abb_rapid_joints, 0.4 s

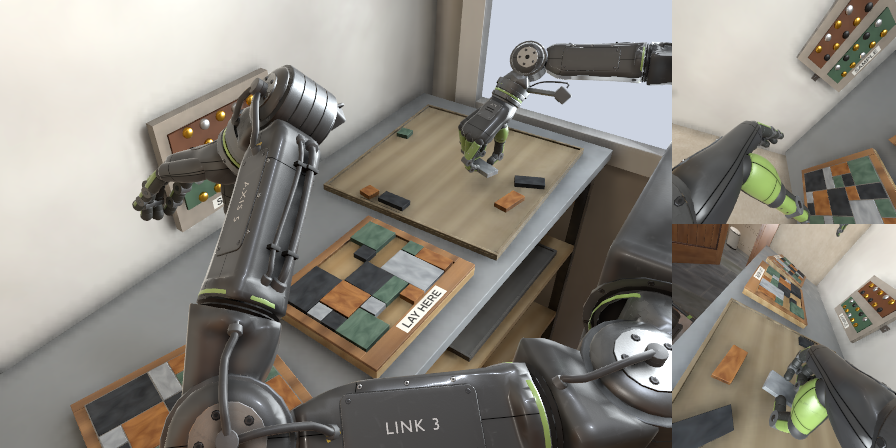R joints 72 79 -78 93 123 -65 -67, 429 -365 42, 1 5 -100, 33 94 5, 13, tips 18 26 107, 17 65 108, 7 43 68, -9 40 60, -21 39 54. L joints 95 49 -64 112 55 -104 44, 513 258 275, 14 30 -94, -99 0 -15, 96, tips 15 12 123, 21 -106 124, 4 -106 125, -13 -107 122, -28 -104 102. Torso joints 367. Base. Camera 45 570 701, 50 -60 -63, -80 -60 -5
T_ROB_R: MoveAbsJ [71.9,79.0,-78.3,92.9,122.7,-64.7,-67.0], vmax, fine, tool0;
T_ROB_R: g_MoveTo 13.1;
T_ROB_R: Set_thumb [17.7,26.1,107.1];
T_ROB_R: Set_index [17.4,65.1,108.0];
T_ROB_R: Set_middle [6.7,43.2,67.5];
T_ROB_R: Set_ring [-9.4,39.8,59.8];
T_ROB_R: Set_little [-20.9,39.3,54.4];
T_ROB_L: MoveAbsJ [95.3,49.0,-64.1,111.5,55.1,-104.0,44.0], vmax, fine, tool0;
T_ROB_L: g_MoveTo 96.0;
T_ROB_L: Set_thumb [15.1,12.0,123.1];
T_ROB_L: Set_index [21.1,-105.6,124.2];
T_ROB_L: Set_middle [4.0,-106.2,125.3];
T_ROB_L: Set_ring [-12.5,-106.9,121.5];
T_ROB_L: Set_little [-28.1,-104.4,102.2];
Set_torso [367.3];
Set_base [0.0,0.0,0.0];

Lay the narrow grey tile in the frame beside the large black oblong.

T_ROB_R: MoveAbsJ [74.3,69.8,-78.7,98.5,117.1,-61.2,-55.8], vmax, fine, tool0;
T_ROB_R: g_MoveTo 0.0;
T_ROB_R: Set_thumb [17.9,32.7,104.1];
T_ROB_R: Set_index [18.7,57.3,105.0];
T_ROB_R: Set_middle [6.7,43.2,64.5];
T_ROB_R: Set_ring [-9.4,40.8,56.8];
T_ROB_R: Set_little [-20.9,40.3,52.3];
Set_base [0.1,0.1,0.0];
